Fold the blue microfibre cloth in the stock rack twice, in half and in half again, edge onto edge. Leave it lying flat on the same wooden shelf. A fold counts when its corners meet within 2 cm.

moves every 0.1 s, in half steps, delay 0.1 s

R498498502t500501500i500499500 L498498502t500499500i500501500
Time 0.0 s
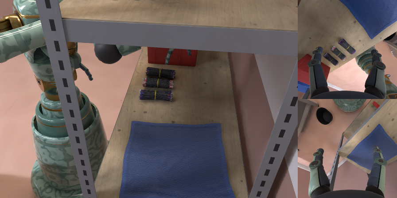C538 R452613420500600500581500559083t500451596i500549597e395579395 L529616462500600500419500441084t500550596i500451597e474599446

R506502499500494498500t500509500i500488500 L503500494498496496500t500490500i500512500
R518506496498486498500t500512500 L508504481495488490500t500488500i500512500e500518502
R531512491498478496500t500511499i500490499 L513508467491480485500t500489500i500511500e498536504
R541516488497470494500t500508499i500490499 L516510456488474479500t500492499i500510499e494544505
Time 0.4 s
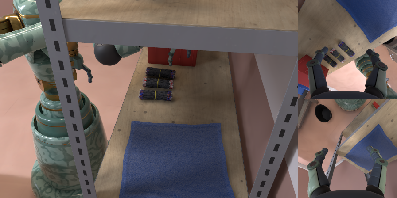C538 R455614420501600499576500564067t500461597i500538597e397580395 L531617459505600498423502436067t500539597i500462597e474600446

R547518486495466494500t500506500i500489500 L517510448488470477500t500494500i500511500e495546507
R547520486495464492500t500505500i500488500 L519510446486470475500t500495500i500511500e491546507
R547520486495464492500t500505500i500495500 L519510448486470475500t500495500i500505500e493540509
R547518486495464494500t500506500i500495500 L517510448486468477500t500494500i500505500e493536509
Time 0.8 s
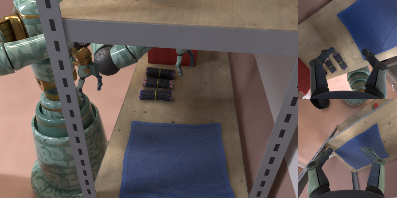C538 R465619416506600498557498582047t500469596i500526597e403583396 L535619447524597491440508421047t500531597i500473597e472610447

R547518486495464494500t500507500 L519510448486468477500t500493500i500504500e493532509
R547518486497466492500t500501500i500492499 L519510446488470475500t500499500i500508499e493528507
R547518486497466492500t500516497i500472490 L519510446488470475500t500484496i500528490e493524507
R547518486495466494500t500508499i500489498 L519510448486470475500t500492499i500511498e501524510
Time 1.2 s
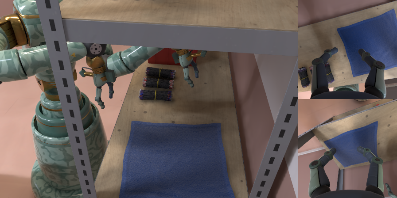C538 R476623412512599498534498594034t500474596i500519596e409586398 L540622435543590490461508408034t500525596i500481596e470617449

R541516488495468494500t500500501i500508502 L518510454486472477500t500500501i500492501e507524513
R535516491497472494500 L514508460488476481500t500506502e511520513
R527512491498478496500t500496501 L511506469491480485500e513512509
R520508494498484496500 L508504477493486491500i500495501e513508507
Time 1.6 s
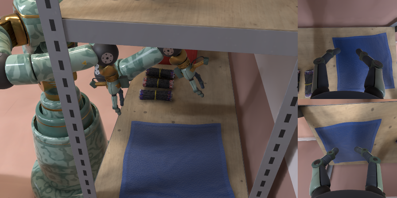C538 R486627409516599499510500600032t500478597i500520597e416589400 L544624424559580492482504402032t500522597i500480596e471623452

R512504497500490498500 L505502487497492494500
hold
hold
hold
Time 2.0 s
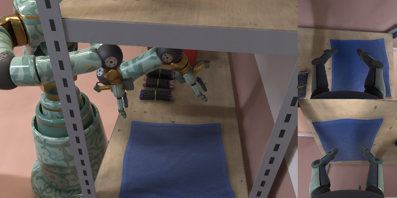C538 R487628409517599499505500600033t500478597i500522597e417590401 L545624422561579494486503401034t500522597i500478597e472623452

hold
R498496502
R496496504 L496496504
hold
R498498502
hold
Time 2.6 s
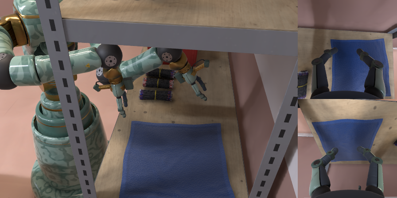C538 R487628409517599499506500600033t500478597i500522597e417590401 L545624422561579494486503401034t500522597i500478597e472623452

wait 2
L500492496498500498500
L500478484493502495500e512494501
L499462470489506489500e520492504
L496448454485510485500e524488504
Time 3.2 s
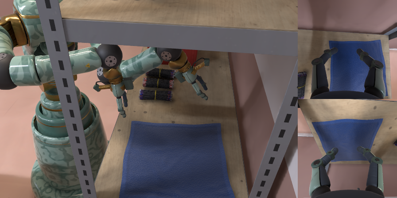C538 R487628409517599499505500600033t500478597i500522597e417590401 L545621420563577490485500401034t500522597i500478597e473623452

L488438441482514484500e530484503
L482432433482516482500e537480505
L475436428484518483500e539476506
L469446429487520485500e543472508
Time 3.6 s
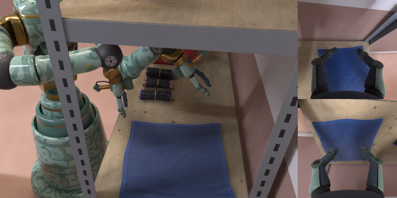C538 R487628409517599499505500600033t500478597i500522597e417590401 L542606403571565472472490405034t500522597i500478597e481619453

L466466433489518489500e545472510
L466488443495514494500e544472514
L476510456502510500500e544468516
L489530473506504503500e544468518
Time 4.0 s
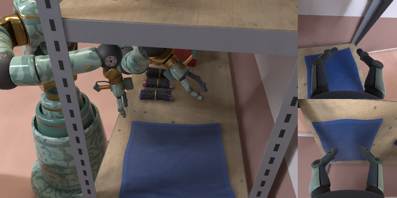C538 R487628409517599499505500600033t500478597i500522597e417590401 L536603390571560463461489408034t500522597i500478597e490613456

L505548491509496507500e542470520
L519560510511488511500e538472521
L533562529513480511500e534474521
L542560540513476511500e528476519
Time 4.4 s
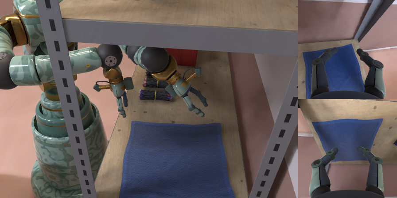C538 R487628409517599499505500600033t500478597i500522597e417590401 L539614390569567472468493406034t500522597i500478597e497609460

L545552548511474511500e524478518
L543542550507474509500e520484516
L537534547505478508500e515488515
L528524540504482504500e511490509
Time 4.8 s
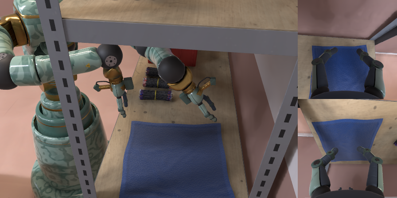C538 R487628409517599499505500600033t500478597i500522597e417590401 L549625401568573490487498401034t500522597i500478597e504605465

L517512529504488502500e504492504
L505504514
L498500504500498500500
L496498502
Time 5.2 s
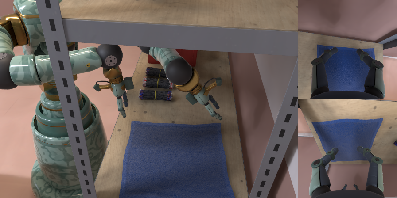C538 R487628409517599499505500600033t500478597i500522597e417590401 L552628405567574497495500400034t500522597i500478597e506603467

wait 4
L496498502
hold
hold
R498500502 L496500502
R498510502e506530499 L496510502e493524491
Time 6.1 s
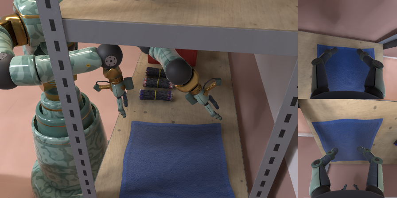C538 R487628409517599499505500600033t500478597i500522597e417590401 L552628405567574497495500400034t500522597i500478597e506603467

R498526500e508562497 L496526502e491552487
R498540500e510580497 L498542500500500502500e489570485
R498550500e510582497 L498550500e489576485
R498550500e508578497 L498550502e491576487
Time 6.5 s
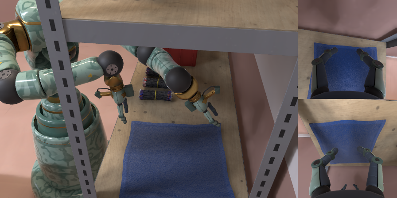C538 R487637409517599499505500600033t500478597i500522597e418605400 L552637405566575497495500400034t500522597i500478597e504618466

R498544502e508570497 L496542502e491568487
R498540502e508562497 L496538504e491562489
R498534502e508554497 L498534504e493556489
R498534502e508554495 L498532502e491556485
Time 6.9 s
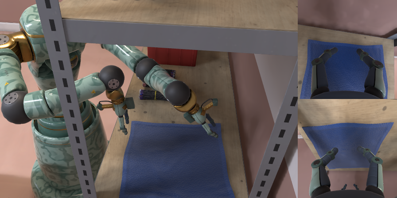C538 R487645409517599499505500600033t500478597i500522597e419616399 L552646405566575497495500400034t500522597i500478597e503629464

R496532502e508558495 L496530502e486560481
R496522502e510552497 L496520502500500498500e486554479
Re508532499 Le484532481
R498498502 L498496502
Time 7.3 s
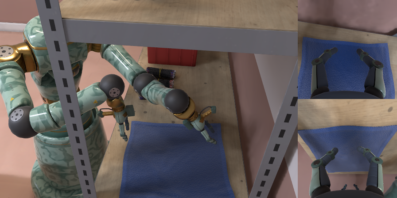C538 R487651409517599499506500600033t500478597i500522597e421628398 L552651405567574497495500400034t500522597i500478597e501642461

R498496502
hold
hold
hold
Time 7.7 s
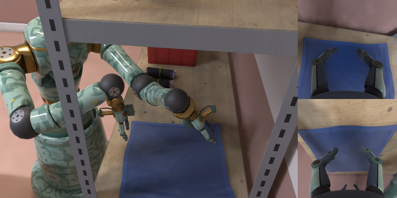C538 R487651409517599499505500600033t500478597i500522597e421629398 L552651405567574496495500400034t500522597i500478597e500644460

Le511490507
Le526480516
Le530476517
Le528472515
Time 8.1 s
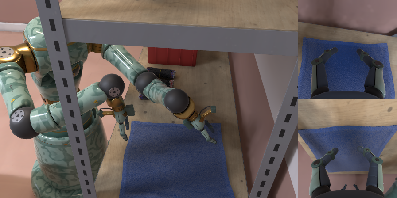C538 R487651409517599499505500600033t500478597i500522597e421629398 L552651405567574497495500400034t500522597i500478597e504641463

Le526468516
Le523466514
Le521466512
Le517464508
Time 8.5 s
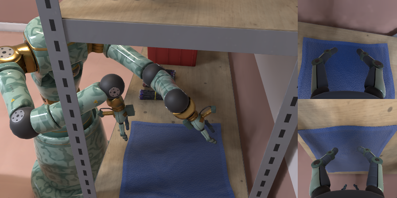C538 R487651409517599499505500600033t500478597i500522597e421629398 L552651405567574497495500400034t500522597i500478597e509636466

Le515462507
hold
Le500490498
hold
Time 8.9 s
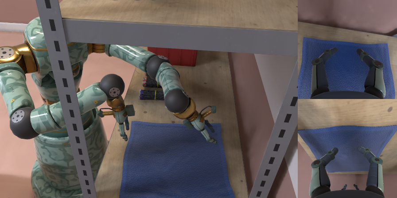C538 R487651409517599499505500600033t500478597i500522597e421629398 L552651405567574497495500400034t500522597i500478597e513629469

hold
hold
R508520499499500490500 L500518502
R518544496498500482500 L504540500
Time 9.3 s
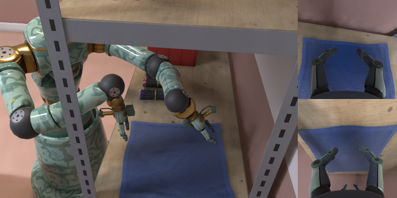C538 R488653409520598499505500600033t500478597i500522597e421630398 L552653405567574497495500400034t500522597i500478597e513629469

R524562494498500478500 L508558497
R526570496498500476500 L508568499
R520564496498500480500 L506566499
R512554499499500488500 L504556500
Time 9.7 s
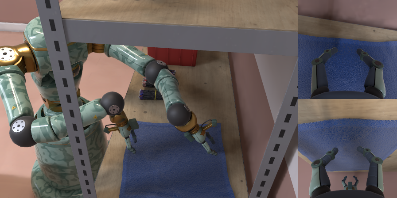C538 R494667408535594498505500600033t500478597i500522597e418640399 L554667405567574497495500400034t500522597i500478597e510635468

R504542500499500494500 L500540502
R500528500 L498528502
R498514500 L498514502
hold
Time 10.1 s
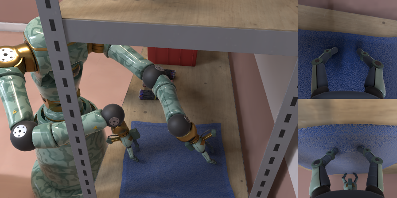C538 R495673407537593498505500600033t500478597i500522597e417643400 L555673404567574497495500400034t500522597i500478597e509638467

hold
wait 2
R498504502 L498502502e491508493
Ri500499500 Lt500500499
R498504500 L498502502
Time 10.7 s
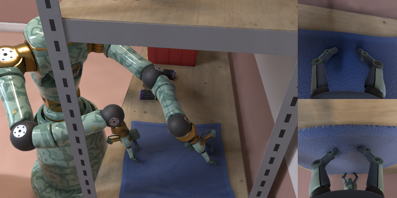C538 R495673407538593498505500600033t500478596i500522597e417643400 L555674404567574496495500400034t500522597i500478597e508639467

Li500501500
hold
hold
L498504502t500500501
Rt500499500
Li500501501
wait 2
L498504502t500501501
Rt500504500i500495500 Lt500495500i500505500
hold
Rt500505500 L498504502t500494500
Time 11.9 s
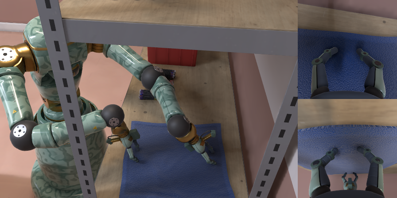C538 R495673407538593498505500600033t500478596i500522596e417643400 L555674404567574496495500400033t500522597i500478597e508639467

Rt500505500i500496500 Lt500495500i500505500
Ri500496500 Lt500495500i500505500
Rt500504500i500496500 Lt500494500i500505500
Rt500504500i500496500 Li500499500
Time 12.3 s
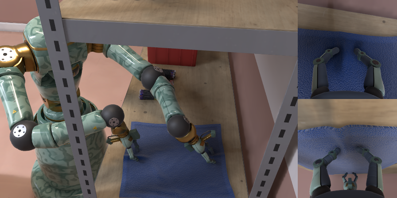C538 R494673407538593498505500600025t500483596i500518596e417643400 L554674404567574496495500400024t500516597i500481597e508639467

Rt500504500i500496500 Lt500494500i500499500
Rt500504500i500496500 Lt500494500
Rt500504500i500501500 Lt500494499
Rt500504500 Lt500494499
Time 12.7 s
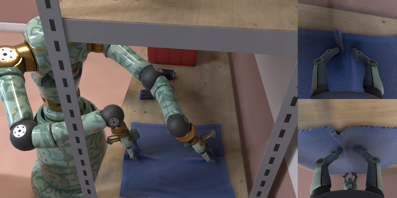C538 R494673407538593498505500600019t500486596i500516596e417643400 L554674404567574496495500400019t500511597i500481596e508639467

Lt500495500
Rt500512494i500480492 Lt500496500
Rt500523484i500465476 Lt500496500
Rt500528475i500461461 Lt500495500
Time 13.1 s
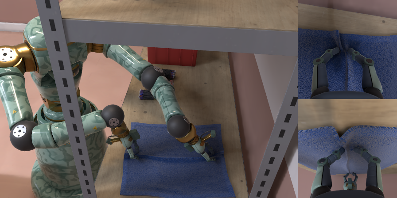C538 R494674407538593498505500600003t500495593i500509594e417643400 L554674404567574496494500400013t500505596i500481596e508639467

Rt500525478i500465465
Lt500496500
Lt500495497i500509498
Lt500483487i500530486
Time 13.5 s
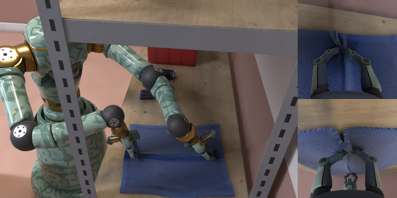C538 R495674407538593498505500600001t500496593i500508593e417643400 L554674404567574496494500400009t500501596i500481596e508639467

Lt500475475i500541468
Lt500474471i500540462
Lt500475472i500540463
Lt500475473i500540464
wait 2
R494480505500504500500 L488476497500506500500
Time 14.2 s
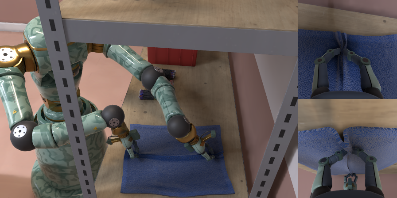C538 R495674407537593498505500600001t500496593i500508593e417643400 L555674404567574497495500400002t500497593i500485595e508639467

R489458511500510500500 L477450488500512500500
R483436516500518500500 L468430483498518500500
R480422520500524500500 L462424479498522500500
R474420525500528500500 L458426476500524500500
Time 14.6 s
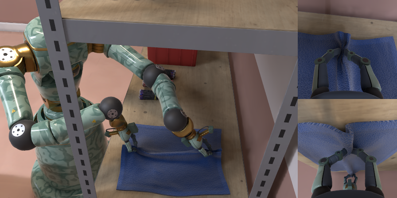C538 R493666409537593495513500599001t500496593i500508593e417641399 L551665402566574491486500401002t500497593i500485595e510637468

R472424527500532500500 L455434474500526500500
R472430527500534500500t500525478e512466495 L453444474500526500500
R472438527500534500500e507454491 L455450474500524500500
R472448527500532500500e505448491 L455456472500526500500
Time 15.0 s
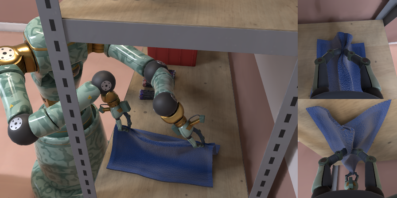C538 R487650414535593486536500593001t500495593i500507593e419634398 L541651396563574479468500405001t500497594i500485595e510633467

R472454527500530500500e503450494 L453458470500528500500
R474460525500528500500e504452496 L447458469500530500500
R478464522500528500500e504454498 L442456465500532500500
R480466520500526500500e502456500 L444456465498532500500e488474479
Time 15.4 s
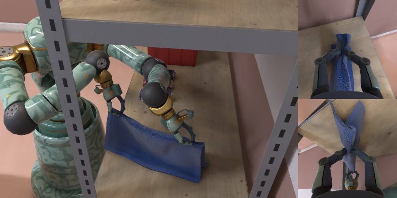C538 R482640419531593479556501583001t500495593i500507593e420622396 L531642388557575466449500414001t500497594i500485594e509629463

R482470518500522500500t500526477e500458500 L449458469498530500500i500539465
R485476515500516500500e498464500 L460466476500524498500
R489482511500512498500e498478500 L472476483500518498500
Re498488500 L485488491
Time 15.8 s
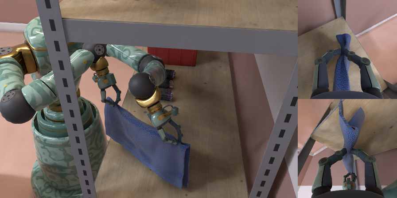C538 R478633423527593474569501573001t500495593i500507593e420613396 L520634381549574454432500427001t500497594i500486594e506624460

R498496502500502500500
L498498502
hold
hold
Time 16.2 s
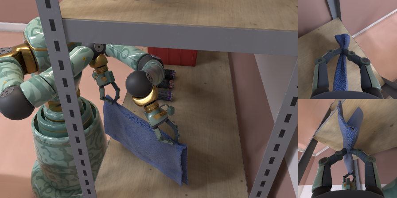C538 R477632423527592473571500571000t500495593i500507593e420611397 L519632380547574452429500429001t500497594i500486594e506623459

hold
hold
L500500502
hold
